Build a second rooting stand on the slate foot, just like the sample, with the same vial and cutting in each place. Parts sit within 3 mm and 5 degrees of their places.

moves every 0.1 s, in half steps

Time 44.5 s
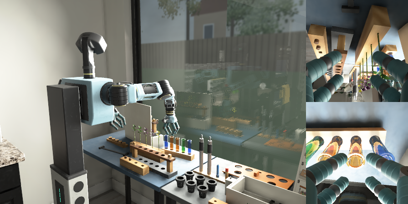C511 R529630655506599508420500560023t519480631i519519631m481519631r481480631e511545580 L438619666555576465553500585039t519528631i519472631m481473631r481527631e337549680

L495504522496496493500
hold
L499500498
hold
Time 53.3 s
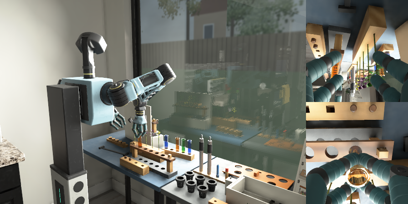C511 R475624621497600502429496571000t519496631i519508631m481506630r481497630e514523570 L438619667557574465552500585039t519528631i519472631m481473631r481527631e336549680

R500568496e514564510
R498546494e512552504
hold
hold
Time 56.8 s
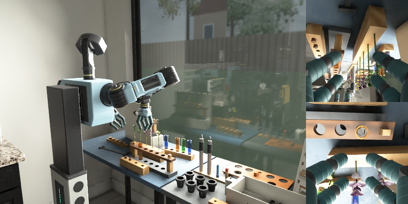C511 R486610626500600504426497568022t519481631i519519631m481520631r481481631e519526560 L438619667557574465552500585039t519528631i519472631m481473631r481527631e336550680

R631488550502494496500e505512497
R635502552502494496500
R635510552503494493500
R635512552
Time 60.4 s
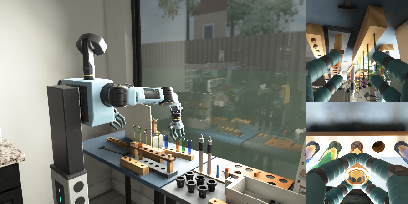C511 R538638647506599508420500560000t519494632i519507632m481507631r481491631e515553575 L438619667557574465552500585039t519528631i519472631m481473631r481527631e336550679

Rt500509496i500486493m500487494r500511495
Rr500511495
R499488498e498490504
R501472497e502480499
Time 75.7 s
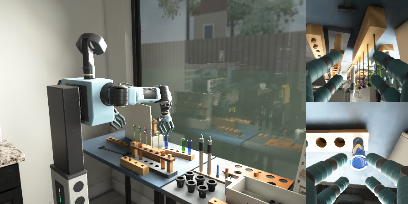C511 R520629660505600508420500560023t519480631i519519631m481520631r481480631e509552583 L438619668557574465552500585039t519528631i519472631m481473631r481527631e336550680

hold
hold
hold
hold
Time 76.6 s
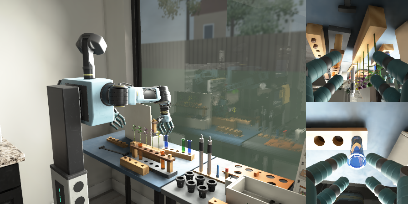C511 R520630661506599508420500560023t519480631i519519631m481520631r481480631e508552583 L438619667557574465552500585039t519528631i519472631m481473631r481527631e336550680

hold
R500512496
R500524496
R500542496
R501548497
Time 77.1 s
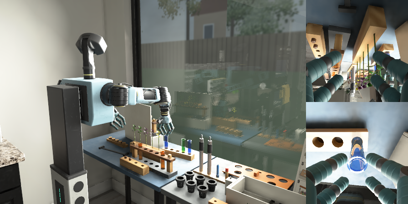C511 R520633661506599508420500560023t519480631i519519631m481520631r481480631e508554584 L438619667557574465552500585039t519528631i519472631m481473631r481527631e336550680

R500540496
hold
R500508496
Rt500504500i500496500m500495500r500505500
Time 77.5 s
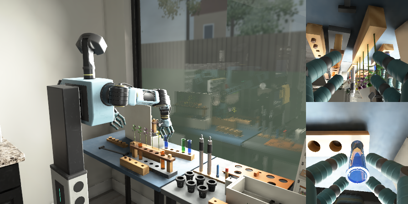C511 R520638661506599508420500560023t519480631i519519631m481520631r481480631e506557585 L438619667557574465552500585039t519528631i519472631m481473631r481527631e336550680

hold
Rt500504500m500495500r500505500
Rt500504500i500496500m500495500r500505500
Rt500504500i500496500m500495500r500505500
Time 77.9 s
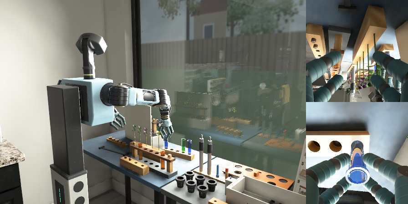C511 R520638661506599508420500560014t519485631i519515631m481514631r481486631e506557585 L438619667557574465552500585039t519528631i519472631m481473631r481527631e336550680

Rt500504500i500496500m500495500r500505500
Rt500504500i500496500m500495500r500505500
Rt500504500i500496500m500495500r500505500
Rt500504500i500496500m500495500r500505500
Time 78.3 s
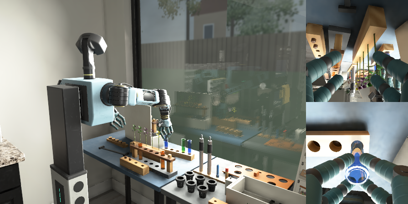C511 R520638661506599508420500560004t519490631i519511631m481509631r481492631e506557585 L438619667557574465552500585039t519528631i519472631m481473631r481527631e336550680

Rt500505500i500496500m500496500r500504500
Rt500505500i500496500
Rt500503500i500499500m500498499r500502499
Rt500503498i500495498m500493497r500507497
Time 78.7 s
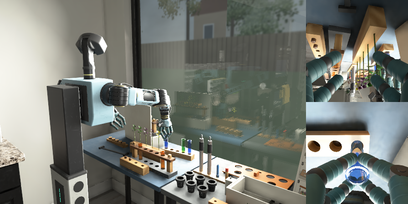C511 R520638661506599508420500560000t519493632i519509632m481507632r481493632e506557585 L438619667557574465552500585039t519528631i519472631m481473631r481527631e336550680

Rt500505496i500490495m500488494r500512494
Rt500507496i500487494m500485493r500515493
Ri500488494r500514493
hold
hold
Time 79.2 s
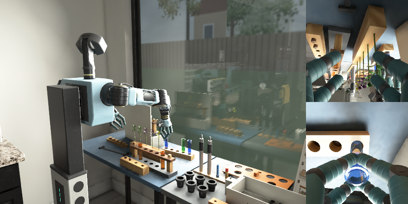C511 R520638661506599508420500560000t519494630i519507630m481505631r481496631e506557585 L438619667557574465552500585039t519528631i519472631m481473631r481527631e336550680

R501480497
R501462497
R501446497
R500438496
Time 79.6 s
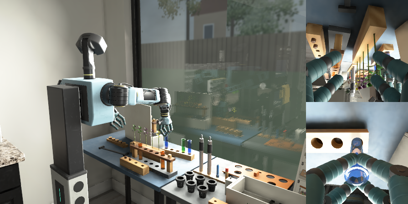C511 R520634661506599509420500560000t519494630i519506630m481505631r481496631e508555584 L438619667557574465552500585039t519528631i519472631m481473631r481527631e336550680

R500416496498502501500
R500392496e513442494
R498370497497504502500
R496356493
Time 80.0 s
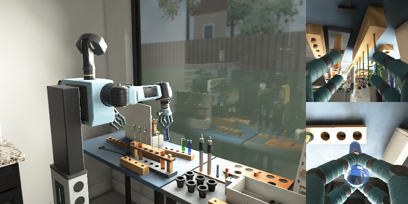C511 R520616661506600508421500561000t519494630i519506630m481504631r481496630e510547582 L438619667557574465552500585039t519528631i519472631m481473631r481527631e336550679

R489352483497504502500
R481354470498504504500e512424474
R465364449498506504500e520428457
R451378430496506505500e523430443
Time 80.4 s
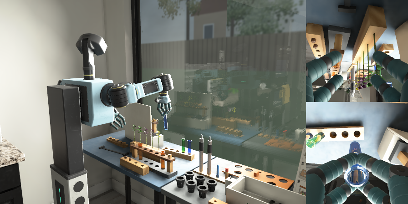C511 R516594657505600507422500563000t519494630i519506630m481504631r481496630e513535577 L438619667557574465552500585039t519528631i519472631m481473631r481527631e336550679

R437400408495506503500
R426420395495504503500
R420436385495504503500
R417446380495504503500e521466418
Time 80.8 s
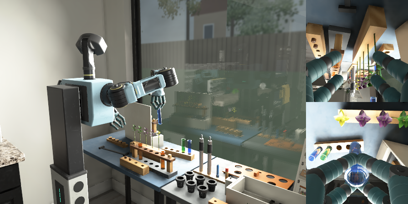C511 R505581641504600506424500565000t519494630i519506630m481504631r481496630e517527564 L438619667557574465552500585039t519528631i519472631m481473631r481527631e336550679

R416454378495504503500e517470418
R413464378494504506500e511474424
R414490379494506506500
R420522385494506506500
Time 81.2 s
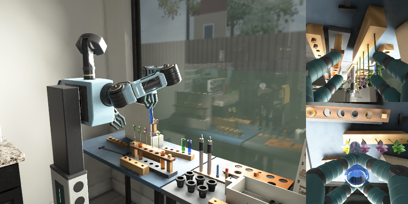C511 R492576622503600504426500567000t519494630i519506630m481504631r481496630e520522551 L438619667557574465552500585039t519528631i519472631m481473631r481527631e336550679

R437566408493506504500
R454604432493506504500
R473630461493506504500e514546503
R484640479494504506500e511550517
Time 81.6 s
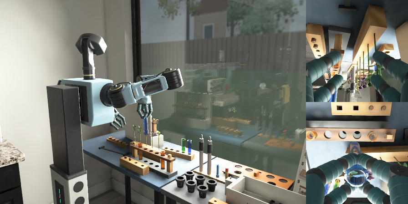C511 R485592612502600501428500570000t519494630i519506630m481504631r481496630e522527546 L438619667557574465552500585039t519528631i519472631m481473631r481527631e336550680

R492630491496504505500
R496608493
R498572494
hold
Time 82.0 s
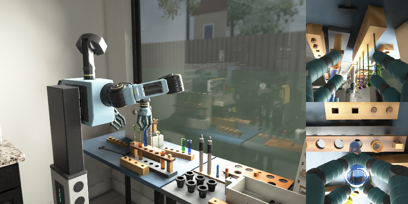C511 R484608612500600499429500571000t519494630i519506630m481504631r481496630e524534549 L438619667557574465552500585039t519528631i519472631m481473631r481527631e336550680

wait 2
R499500498
hold
R499500498504500502500
R501502497508500505500
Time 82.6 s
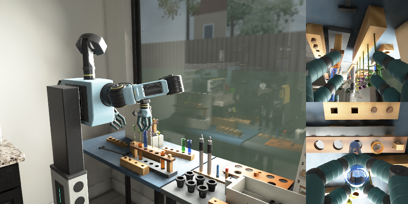C511 R484610612500600500429500571000t519494630i519506630m481504631r481496630e524535549 L438619667557574465552500585039t519528631i519472631m481473631r481527631e336550680

R501504497510500505500
R501508497
hold
hold
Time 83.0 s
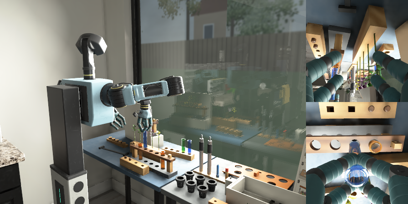C511 R484611612498600504429495570000t519494630i519506630m481504631r481496630e524536546 L438619667557574465552500585039t519528631i519472631m481473631r481527631e336550680

hold
R499500498
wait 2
R499502498
R498504497
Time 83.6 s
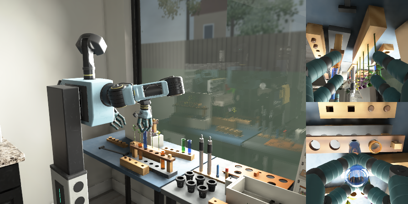C511 R484611612498600505429495570000t519494630i519506630m481504631r481496630e524537546 L438619667557574465552500585039t519528631i519472631m481473631r481527631e336550680

R498512497
R498522497
R501538497
R501552497
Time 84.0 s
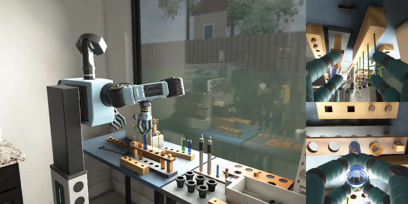C511 R484615612497600504429495570000t519494630i519506630m481504631r481496630e524538547 L438619667557574465552500585039t519528631i519472631m481473631r481527631e336550680

R501566497e501526513
R501574497501500502500e499530517
R501574497e499528517
R501568497
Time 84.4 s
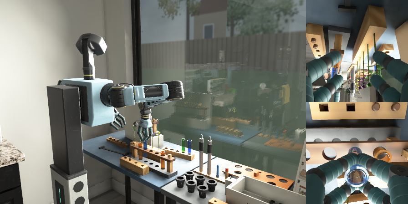C511 R484627612497600504429495570000t519494630i519506630m481504631r481496630e524543550 L438619667557574465552500585039t519528631i519472631m481473631r481527631e336550679

R499548498
hold
hold
hold
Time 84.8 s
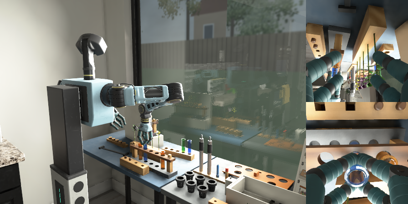C511 R484632612497600505429494570000t519494630i519506630m481504631r481496630e524545551 L438619667557574465552500585039t519528631i519472631m481473631r481527631e336550679

hold
R501506497
R501516497
R499522498
R499524498
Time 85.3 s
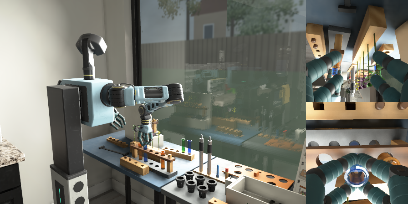C511 R484634612497600505429494570000t519494630i519506630m481504631r481496630e524546551 L438619667557574465552500585039t519528631i519472631m481473631r481527631e336550679

R499528498
R501528497
R501522497
hold
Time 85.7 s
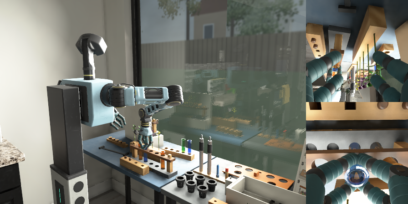C511 R484638612497600504429495570000t519494630i519506630m481504631r481496630e524549553 L438619667557574465552500585039t519528631i519472631m481473631r481527631e336550679

R499504498
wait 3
Rt499504498i500492497m500493496r500507496
Rt499500500i500499499m500500499r500500499
Rt500492501i500508501m500509501r500491501
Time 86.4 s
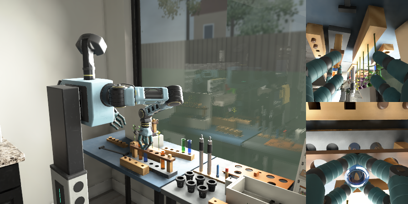C511 R484639612497600505429494570000t519494630i519507630m481505631r481496630e524549553 L438619667557574465552500585039t519528631i519472631m481473631r481527631e336550679

Rt500490501i500510501m500511500r500488501
Rt500490501
Rt500492501r500491500
Rm500503500r500494500
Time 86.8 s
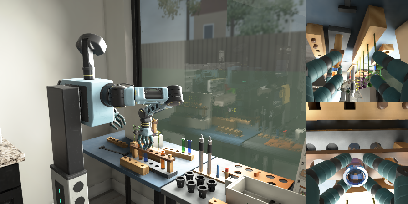C511 R484638612497600505429494570015t519485631i519516631m481515631r481485631e524549553 L438619667557574465552500585039t519528631i519472631m481473631r481527631e336550679

Rt500495500r500495500
R501498497t500493500i500503500m500504500r500494500
R501480497t500493501
R502456496r500497500
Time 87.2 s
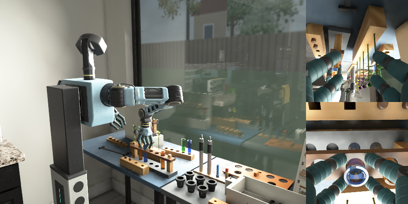C511 R484638612497600505429494570023t519478631i519518631m481519631r481479631e524549553 L438619667557574465552500585039t519528631i519472631m481473631r481527631e336550680

R510422496501498497500t500501500r500501500
R523400492501496497500t500503500r500503500
R556400488501494494500e506446442
R591418483501492494500t500502500
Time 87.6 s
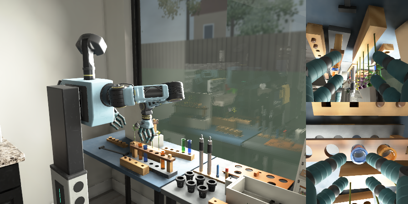C511 R486627612498600505428495570024t519479631i519519631m481520631r481479631e525542547 L438619667557574465552500585039t519528631i519472631m481473631r481527631e336550679

R621452478
R639484476500494496500
R647508485501494494500
R648518498501494494500
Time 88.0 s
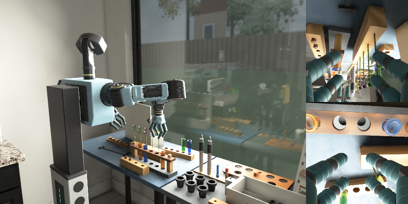C511 R508619609500600506425496566022t519480631i519519631m481520631r481481631e525540535 L438619667557574465552500585039t519528631i519472631m481473631r481527631e336550680

R644524525500494493500
R633524553500494493500e502510551
R618524582502494492500e500512585
R603522603502494492500e494518613
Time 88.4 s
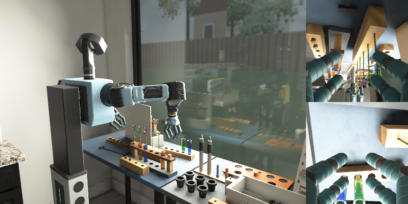C511 R530623615502600506423498564022t519480631i519519631m481520631r481481631e525542540 L438619667557574465552500585039t519528631i519472631m481473631r481527631e336550680

R591522618503494493500e484526624
R582522621503494493500e470536632
R566524605505494492500
R550526582
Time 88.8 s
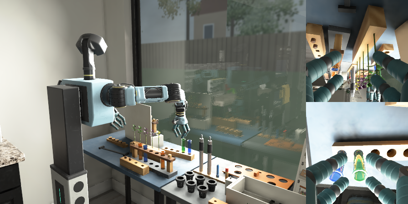C511 R544627634504600506421499561022t519480631i519519631m481520631r481481631e522547560 L438619667557574465552500585039t519528631i519472631m481473631r481527631e336550679

R529520550
hold
hold
hold
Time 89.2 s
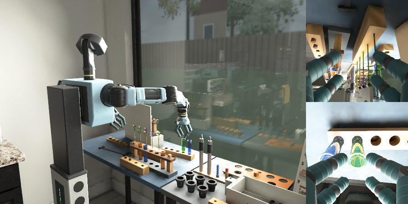C511 R548629640506600508420500560022t519480631i519519631m481520631r481481631e519551567 L438619667557574465552500585039t519528631i519472631m481473631r481527631e336551679

R499502498
hold
R497508499
R496518498
